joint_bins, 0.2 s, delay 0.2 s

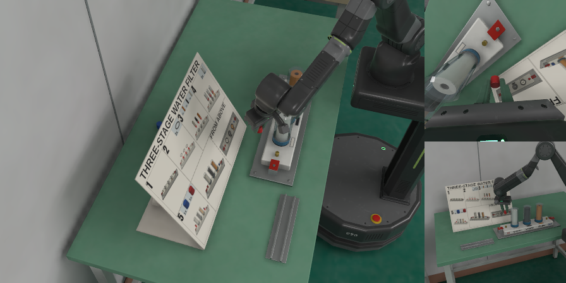R joints -59 50 75 -15 62 104, 443 417 134, 15 -20 -97, 61 79 -7, 20. Torso joints 509. Base. Camera 304 1333 1248, 19 -58 -79, -96 -29 -1

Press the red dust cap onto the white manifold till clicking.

118 135 131 126 129 171 0 128 128 128 128
